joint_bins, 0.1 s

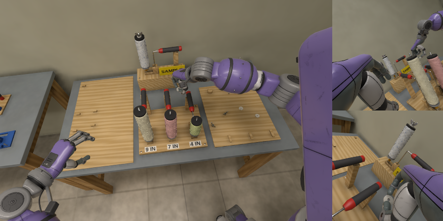R joints 95 30 -68 83 46 -72 53, 647 -96 238, 1 9 -100, 100 -1 1, 8, tips 17 30 107, 18 61 108, 7 44 67, -10 42 60. L joints 54 55 -5 78 115 -71 -53, 550 334 312, 27 -53 -81, -58 58 -57, 51, tips 15 -14 124, 24 -80 125, 6 -79 125, -10 -40 66. Torso joints 448. Base. Camera 212 189 861, 49 -24 -84, -51 -86 -6

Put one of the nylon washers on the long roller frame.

131 119 128 129 127 121 134 12 128 128 128 128 128 128 128 128 128 128 128 128 128 128 128 128 128 128 127 135 128 128 128 128 128 128 128 128 128 128 128 128 129 128 128 128
